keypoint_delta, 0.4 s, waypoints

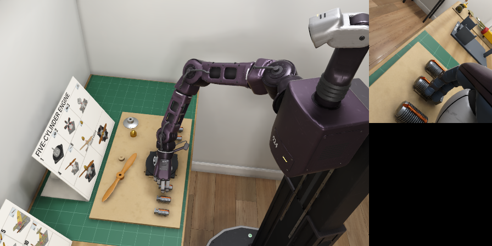R -15 1126 724, -1 100 0, -9 0 -100, 49, tips 13 9 105, 20 70 106, 5 71 106, -8 34 55, -18 33 50. Base. Camera 1179, 4 73 68, 100 -5 0

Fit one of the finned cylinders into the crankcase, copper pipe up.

R500512501500500488502500510t500506500i500496500m500495500r500500500l501500500 B500500500
